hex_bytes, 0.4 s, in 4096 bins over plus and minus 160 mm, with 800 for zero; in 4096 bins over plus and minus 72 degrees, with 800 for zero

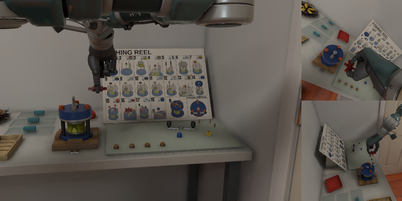R -151 173 807, -1 100 0, -14 0 99, 13, tips 15 26 124, 15 64 126, 6 44 66, -10 42 58, -21 41 53. Base. Camera 361, 0 26 97, 100 -1 0

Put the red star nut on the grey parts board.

557730A9C7F980299FFFF800800800800800800800800800800800800800800800800800800
